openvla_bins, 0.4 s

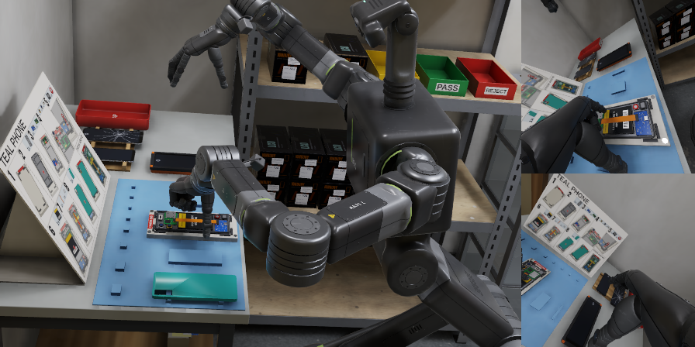R -144 -212 1656, -10 87 48, -99 -3 -15, 96, tips 15 -12 123, 21 106 124, 4 106 125, -13 107 122, -28 104 102. L -141 99 1533, -11 87 48, 50 46 -73, 66, tips 15 8 124, 15 -102 125, 7 -43 75, -10 -40 66, -21 -39 59. Base. Camera 886, 11 -87 -48

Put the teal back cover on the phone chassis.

128 128 128 128 128 128 255 128 128 128 128 128 128 128 128 128 128 128 128 128 128 128 134 160 75 124 160 146 148 129 126 128 128 130 128 127 128 128 128 128 129 128 128 128 128 128 128
